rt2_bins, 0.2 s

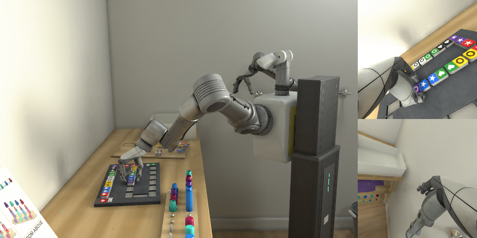R 547 -423 1061, 0 0 -100, 100 0 0, 104, tips 9 -10 133, 25 112 135, 7 113 135, -11 113 131. L 376 626 829, 0 0 -100, -67 -75 0, 19, tips 15 -26 134, 17 -75 135, 7 -47 74, -12 -45 65. Base. Camera -694 1424 1349, 69 -70 -20, -72 -70 -2

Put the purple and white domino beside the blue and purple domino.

0 128 128 128 128 128 128 0 128 128 128 128 128 128 128 128 128 128 128 128 128 128 129 128 128 128 209 128 128 128 128 128 128 127 127 131 129 129 131 128 128 128
